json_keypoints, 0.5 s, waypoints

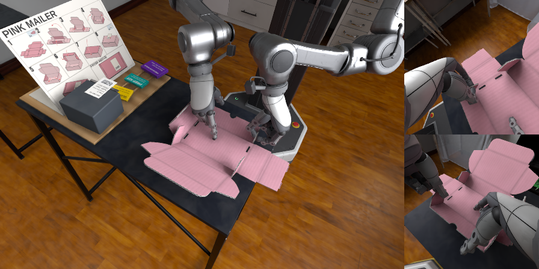R 586 -27 772, -37 31 -88, 92 29 -28, 70, tips 9 -6 134, 16 113 134, 6 47 80, -11 44 71. L 599 96 781, 9 -36 -93, -5 -93 35, 0, tips 19 -43 121, 20 -59 123, 7 -48 69, -11 -46 61. Base. Camera 1060 160 1308, -57 -28 -78, -52 85 7
{"right": {"points": [629.6, -64.1, 877.1, 544.4, -39.8, 784.5, 626.8, -13.9, 759.2], "thumb": [9.3, -6.3, 133.8], "index": [15.6, 113.1, 133.7], "middle": [6.2, 46.9, 80.1], "ring": [-11.2, 43.8, 71.1]}, "left": {"points": [589.0, 138.6, 893.1, 598.8, 86.6, 784.9, 599.8, 105.3, 777.9], "thumb": [18.6, -43.4, 121.2], "index": [19.6, -59.1, 122.8], "middle": [7.1, -47.8, 68.5], "ring": [-10.8, -45.6, 60.7]}, "base": [0.0, 0.0, 0.000]}

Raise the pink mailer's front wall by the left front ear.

{"right": {"points": [634.3, -64.8, 860.4, 542.2, -42.4, 773.5, 625.1, -17.0, 741.4], "thumb": [9.5, -5.6, 133.8], "index": [9.3, 121.3, 128.0], "ring": [-11.2, 43.8, 71.2]}, "left": {"points": [623.8, 138.7, 869.2, 626.5, 85.9, 761.0, 627.6, 104.5, 753.8], "thumb": [20.6, -58.9, 114.5], "index": [22.4, -43.5, 114.4], "middle": [7.2, -48.0, 67.8], "ring": [-10.8, -47.2, 60.3]}, "base": [0.0, -0.1, 0.000]}
